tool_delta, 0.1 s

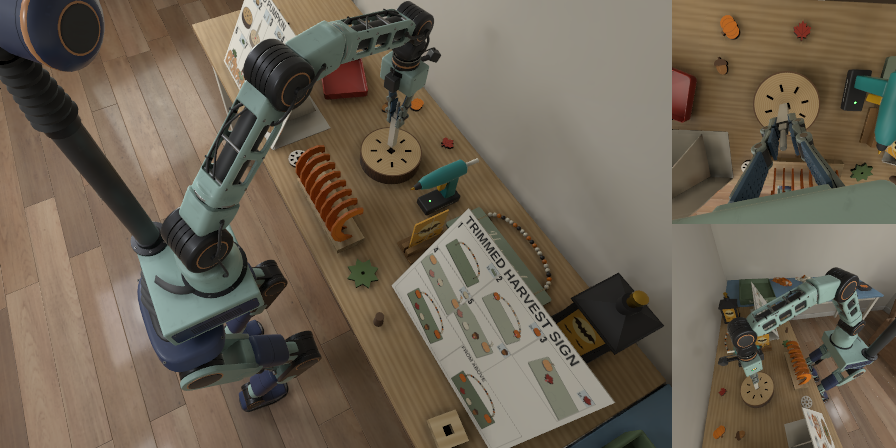R 158 891 816, 0 100 0, 70 0 -71, 17. Base. Camera 1061, 0 87 49, 100 0 0

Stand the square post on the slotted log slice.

R500500507500501500483 B500500500
